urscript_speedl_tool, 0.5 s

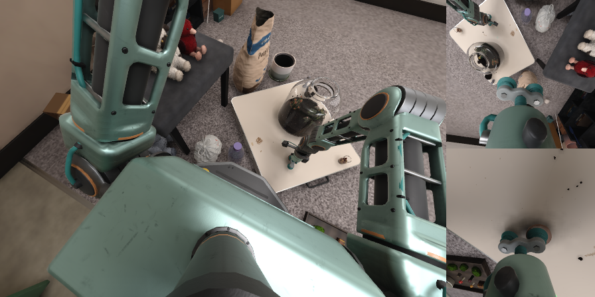R 366 779 217, -6 98 -17, 30 18 94, 0. L 171 137 504, 0 100 0, -89 0 46, 40. Camera 861, 0 93 36, 100 0 0

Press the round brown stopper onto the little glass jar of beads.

speedl(in_tool([-0.124, 0.005, -0.137, 0.02, -0.01, 0.00]), a=5) # right
rq_move(255) # right
speedl(in_tool([0.000, 0.000, 0.000, 0.00, 0.00, 0.00]), a=5) # left
rq_move(0) # left
